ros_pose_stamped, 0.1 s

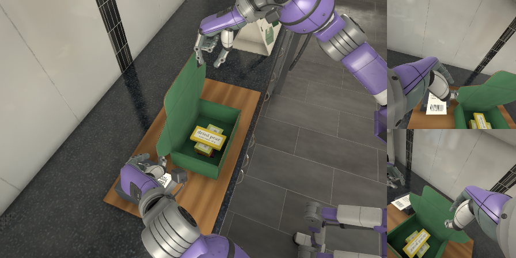R 651 -43 328, 11 20 -97, 96 23 16, 13, tips 15 26 124, 15 65 125, 6 44 74, -10 40 66. L 690 223 235, 14 -81 -57, -98 -18 1, 11, tips 16 -27 124, 16 -64 125, 6 -43 74, -10 -40 66. Base. Camera 478 434 732, 25 -53 -81, -92 -39 -4
right_pose: {position: {x: 0.6514, y: -0.0434, z: 0.3276}, orientation: {x: -0.611, y: -0.783, z: -0.113, w: 0.018}}
right_gripper: {position: 0.0133}
right_thumb: {thumb_x: 0.0149, thumb_y: 0.0261, thumb_z: 0.1239}
right_index: {index_x: 0.0153, index_y: 0.0652, index_z: 0.1250}
right_middle: {middle_x: 0.0064, middle_y: 0.0438, middle_z: 0.0738}
right_ring: {ring_x: -0.0098, ring_y: 0.0402, ring_z: 0.0656}
left_pose: {position: {x: 0.6897, y: 0.2228, z: 0.2351}, orientation: {x: 0.683, y: -0.566, z: 0.352, w: 0.300}}
left_gripper: {position: 0.0113}
left_thumb: {thumb_x: 0.0156, thumb_y: -0.0273, thumb_z: 0.1239}
left_index: {index_x: 0.0158, index_y: -0.0639, index_z: 0.1250}
left_middle: {middle_x: 0.0062, middle_y: -0.0434, middle_z: 0.0743}
left_ring: {ring_x: -0.0097, ring_y: -0.0401, ring_z: 0.0656}
base: {forward: 0.0000, left: 0.0000, turn_left: 0.000}

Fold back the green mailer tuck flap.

right_pose: {position: {x: 0.6870, y: -0.0446, z: 0.3441}, orientation: {x: -0.665, y: -0.735, z: -0.133, w: -0.004}}
right_gripper: {position: 0.0119}
right_thumb: {thumb_x: 0.0150, thumb_y: 0.0280, thumb_z: 0.1233}
right_index: {index_x: 0.0154, index_y: 0.0623, index_z: 0.1245}
right_middle: {middle_x: 0.0063, middle_y: 0.0439, middle_z: 0.0734}
right_ring: {ring_x: -0.0098, ring_y: 0.0405, ring_z: 0.0650}
left_pose: {position: {x: 0.6979, y: 0.2215, z: 0.2357}, orientation: {x: 0.687, y: -0.554, z: 0.364, w: 0.296}}
left_gripper: {position: 0.0128}
left_thumb: {thumb_x: 0.0146, thumb_y: -0.0269, thumb_z: 0.1248}
left_index: {index_x: 0.0149, index_y: -0.0661, index_z: 0.1257}
left_middle: {middle_x: 0.0061, middle_y: -0.0436, middle_z: 0.0744}
left_ring: {ring_x: -0.0102, ring_y: -0.0401, ring_z: 0.0661}
